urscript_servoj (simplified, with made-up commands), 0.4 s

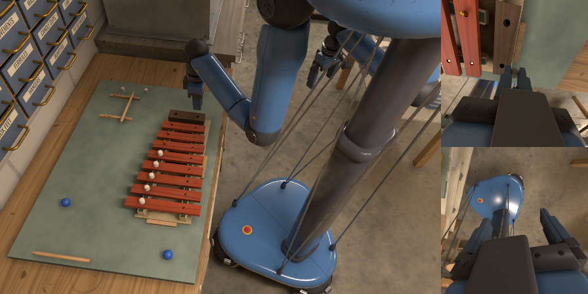R joints 4 -40 142 0 -102 0, 195 -223 127, 0 0 -100, -7 -100 0, 94. L joints 0 -8 116 1 -108 45, 380 213 98, 0 -1 -100, 70 -71 1, 15. Torso joints 770. Base. Camera -307 695 930, 46 -41 -79, -62 -79 4
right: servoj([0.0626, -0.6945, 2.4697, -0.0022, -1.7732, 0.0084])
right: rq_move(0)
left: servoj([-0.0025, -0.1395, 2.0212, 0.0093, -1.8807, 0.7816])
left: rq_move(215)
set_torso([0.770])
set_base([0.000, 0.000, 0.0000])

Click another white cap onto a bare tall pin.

right: servoj([0.0608, -0.6944, 2.4698, -0.0028, -1.7734, 0.0100])
left: servoj([0.3153, -0.1789, 2.1007, 0.0006, -1.9239, 0.4611])
left: rq_move(255)
set_base([0.000, 0.000, 0.0001])
